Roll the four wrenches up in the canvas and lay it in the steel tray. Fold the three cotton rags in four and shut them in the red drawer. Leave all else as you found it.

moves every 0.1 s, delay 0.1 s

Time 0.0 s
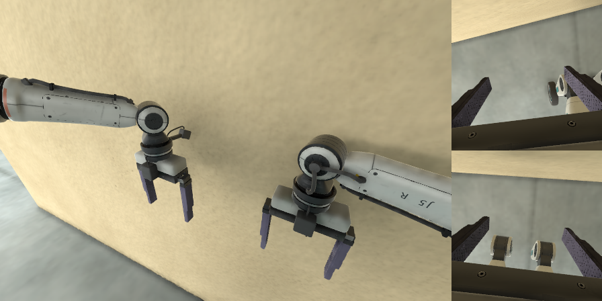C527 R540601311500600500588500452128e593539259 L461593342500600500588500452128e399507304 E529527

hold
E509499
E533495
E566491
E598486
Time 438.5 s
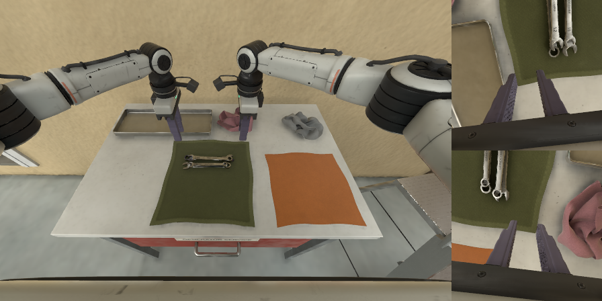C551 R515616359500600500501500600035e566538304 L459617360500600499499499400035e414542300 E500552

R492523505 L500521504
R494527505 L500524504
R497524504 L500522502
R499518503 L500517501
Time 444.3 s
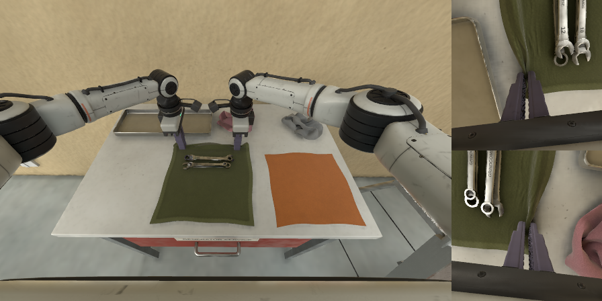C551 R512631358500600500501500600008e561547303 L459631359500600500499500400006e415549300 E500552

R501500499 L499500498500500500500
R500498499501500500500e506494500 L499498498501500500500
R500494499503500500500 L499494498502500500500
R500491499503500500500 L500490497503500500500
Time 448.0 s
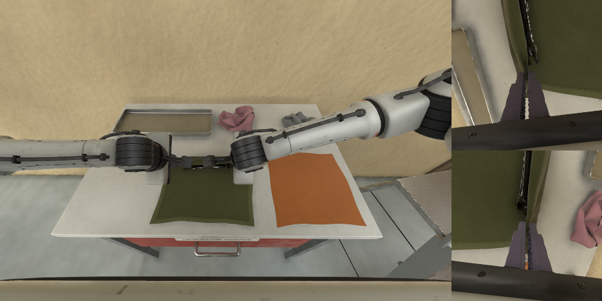C551 R512623333500586551500449586005e582538301 L459623334501586551499551414006e387548282 E500552

R500502492501500500500e497498501 L500502492
R500502492e499502500 L500502493501499500500
R500503492 L500503492
R500504492 L500504492501500500500
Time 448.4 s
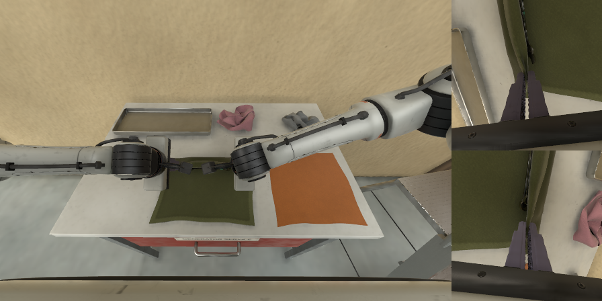C551 R512623330500585552501448585005e581538301 L459623330500586552500552414006e386549282 E500552

R500504493501500500500 L499504493
R500503495 L499503495
R500502496 L500502496
hold
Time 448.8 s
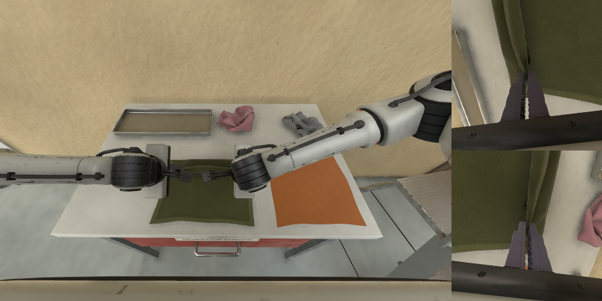C551 R512625327500585553501447585005e581539301 L458625328501585552500552415006e386550281 E500552

R500501499
L500500500501500500500
hold
hold
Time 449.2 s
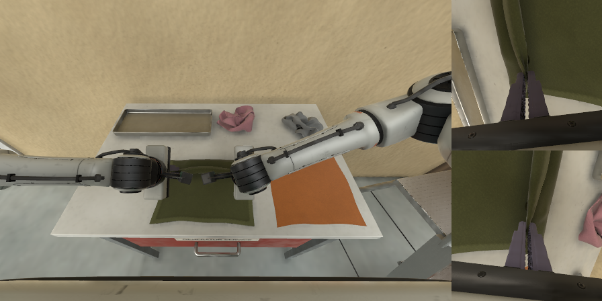C551 R512625327500585553501447585005e581539301 L459625327501585553500553415006e386550281 E500552

R500500500498500500500 L500501500498500501500
R500501500495500500500 L500502500495500501500
R500502499492500500500 L500502499492500500500
R500503499490500500500 L500502498490500500500
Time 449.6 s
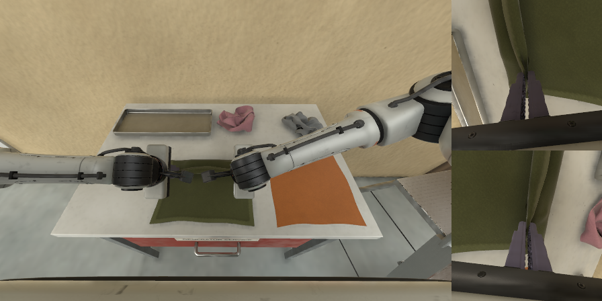C551 R512626327500587549501451587005e581539301 L458626327500588548499548412006e386549282 E500552

R500503498488500500500 L500502499488500500500
R501503498487500500500 L500503499487500500500
R501503498487500500500 L500503498487500500500
R500503498487500500500 L499503498487500500500
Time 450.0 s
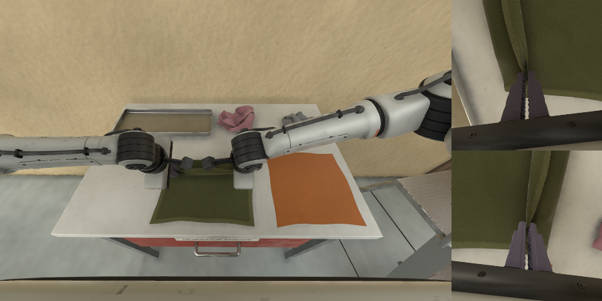C551 R512627326500595532501468595005e583538301 L458627326500595532499532405006e388547284 E500552

R500502498488500500500 L499503497487500500500
R500502498489500500500 L500502498488500500500
R500502498491500500500 L500501498491500500500
R500501499493500500500 L500501498494500500500e505495505
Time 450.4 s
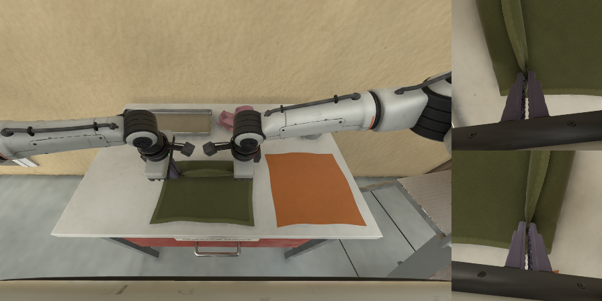C551 R512628325500599515501485599005e582539301 L458628326500599514499514401006e391546287 E500552

L499501499497500500500
hold
hold
hold
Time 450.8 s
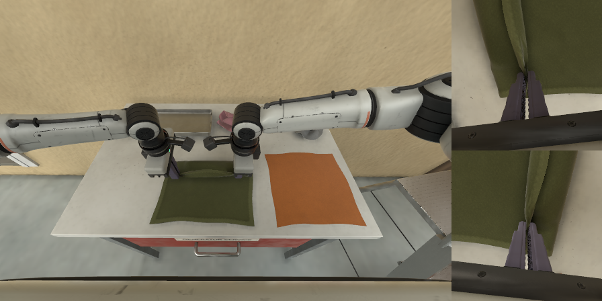C551 R512628325499599511501489599005e582539301 L458628325501599511499511401006e391545287 E500552

R501501500500500500515 L500500500499500501514
hold
L500500500500500500500
hold
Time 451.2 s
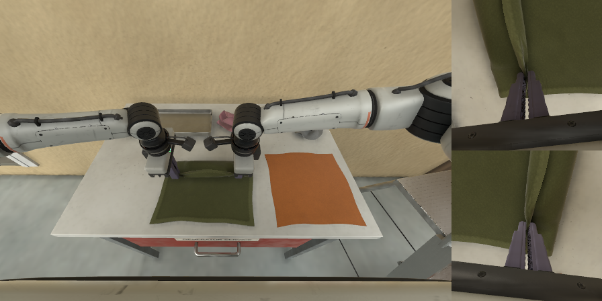C551 R512628325499599511501489599018e582539301 L458628325500599510499510401015e392545287 E500552

hold
hold
hold
hold
hold
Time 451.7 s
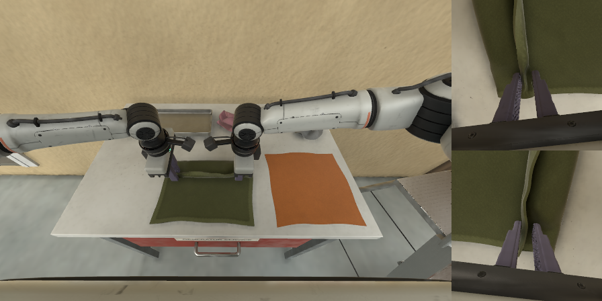C551 R512628325499599511501489599020e582539301 L458628325500599510499510401020e392545287 E500552

R500501498499500500500 L500501498499500500500
R500502495497500499500 L500502495497500500500
R500502492496500499500 L500503493496500500500
R500502491496500500500e500500500 L500503491496500500500
R500502489496500501500e500499500 L500502488495500500500
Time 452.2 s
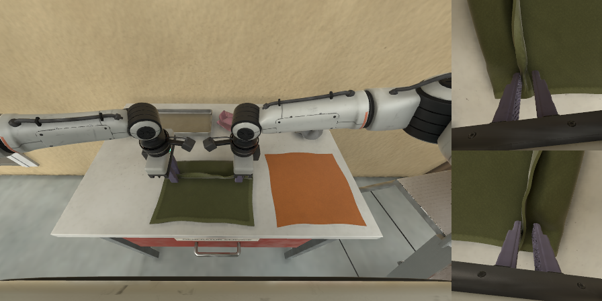C551 R512629322500600506501494600020e582539301 L458629323500600506499506400020e392545287 E500552

R500502488496500500500 L500502487496500500500
R500502488496500500500 L500502488497500500500
R500501488497500500500 L499502488497500500500
R500500489 L500501489
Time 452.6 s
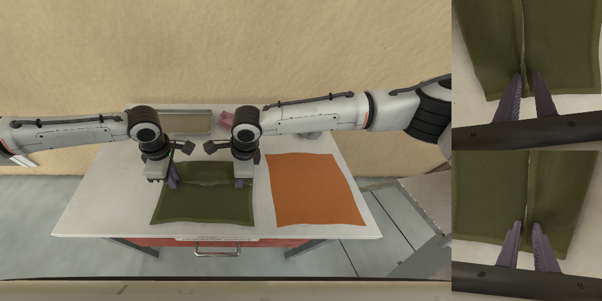C551 R512630318500600501501499600020e582540301 L458630318500600501499501400020e392546287 E500552

R500501489 L500500489
R500501489 L500501489
R500500490 L500501490
R500500493 L500501492
